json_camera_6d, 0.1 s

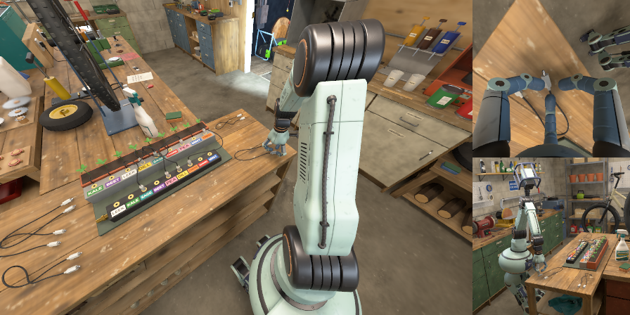R 196 -32 797, 4 62 78, -56 66 -50, 23, tips 0 -20 132, 18 11 132, -16 8 131. Base. Camera 1510, 0 -63 -78
{"arm": {"position": [0.196, -0.032, 0.797], "rotation": [0.827, 0.420, -0.374, -0.561, 0.660, -0.499], "gripper": 0.023, "thumb": [0.000, -0.020, 0.132], "index": [0.018, 0.011, 0.132], "middle": [-0.016, 0.008, 0.131]}, "base": [0.000, 0.000, 0.000]}

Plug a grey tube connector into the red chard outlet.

{"arm": {"position": [0.193, -0.045, 0.782], "rotation": [0.777, 0.418, -0.471, -0.609, 0.689, -0.394], "gripper": 0.025, "thumb": [0.000, -0.021, 0.132], "index": [0.018, 0.010, 0.132], "middle": [-0.017, 0.009, 0.132]}, "base": [0.000, 0.000, 0.000]}
